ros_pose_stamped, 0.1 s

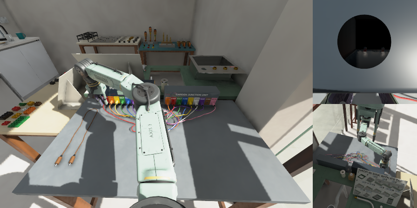R 820 343 54, 18 -1 -98, 0 -100 1, 13. Base. Camera 240 2 516, 78 2 -63, 2 -100 0
pose: {position: {x: 0.8198, y: 0.3428, z: 0.0540}, orientation: {x: 0.996, y: 0.000, z: 0.091, w: 0.003}}
gripper: {position: 0.0134}
base: {forward: 0.0000, left: 0.0000, turn_left: 0.000}

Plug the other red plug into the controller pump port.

pose: {position: {x: 0.8203, y: 0.3429, z: 0.0541}, orientation: {x: 0.996, y: -0.001, z: 0.092, w: 0.003}}
gripper: {position: 0.0266}
base: {forward: 0.0004, left: 0.0001, turn_left: 0.000}
